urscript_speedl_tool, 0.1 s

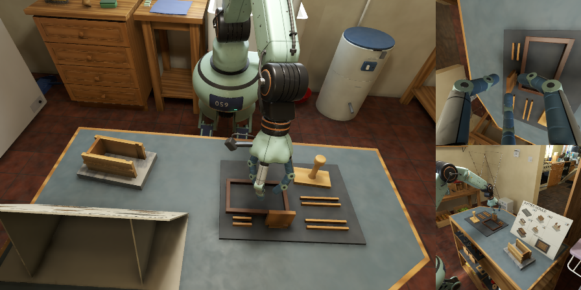R 129 516 341, -2 94 -35, 48 31 82, 38, tips 0 -27 147, 24 13 146, -23 14 147. Base. Camera 655, 3 73 68, 100 -3 0

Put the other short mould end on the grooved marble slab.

speedl(in_tool([-0.159, 0.012, 0.054, -0.03, 0.07, -1.39]), a=5)
rq_move(187)
set_thumb([0.000, 0.000, 0.000])
set_index([0.000, 0.000, 0.000])
set_middle([0.000, 0.000, 0.000])
set_base([0.000, 0.000, 0.00])
